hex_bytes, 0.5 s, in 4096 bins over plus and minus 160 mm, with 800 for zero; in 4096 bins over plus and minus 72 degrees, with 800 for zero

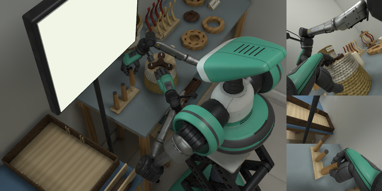R -116 1349 1215, 0 100 0, -98 0 -19, 16, tips 15 32 124, 21 63 125, 4 63 125, -12 57 122, -28 59 110. L 54 1391 1206, -17 65 74, 24 76 -61, 78, tips 15 0 124, 21 -93 126, 4 -94 125, -13 -94 122, -28 -95 107. Base. Camera 1506, -3 78 62, 100 4 0

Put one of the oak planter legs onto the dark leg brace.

79F65539C80A80A383FE68108447DD7FF7DF7F68037F3800800800800800800800800800800800800800576800800800800800800800800800800800800800800800800800800
